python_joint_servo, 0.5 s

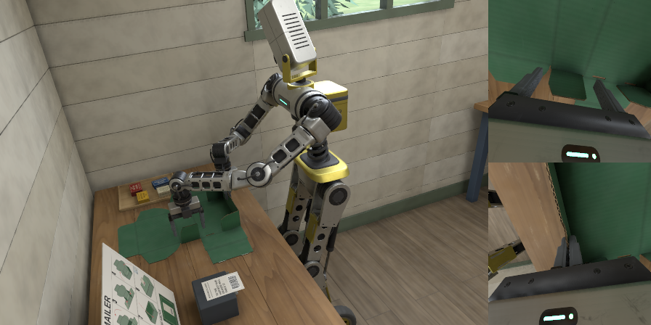R joints 36 18 -58 100 44 -97 -32, 377 -28 58, 0 13 -99, 100 6 1, 3. L joints 54 5 -40 46 34 -91 -63, 567 129 55, 0 0 -100, -100 -6 0, 98. Torso joints 463. Base. Camera 585 1304 892, -19 -87 -45, -96 27 -10
right.servo_j([0.632, 0.308, -1.013, 1.747, 0.771, -1.697, -0.554])
right.gripper.move(0.003)
left.servo_j([0.944, 0.083, -0.694, 0.796, 0.592, -1.589, -1.102])
left.gripper.move(0.098)
torso.move(0.463)
base.move(0.000, 0.000, 0.000)

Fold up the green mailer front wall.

right.servo_j([0.618, 0.305, -1.026, 1.714, 0.760, -1.673, -0.563])
right.gripper.move(0.000)
left.servo_j([0.833, 0.187, -0.677, 1.089, 0.603, -1.705, -1.024])
left.gripper.move(0.096)
torso.move(0.462)
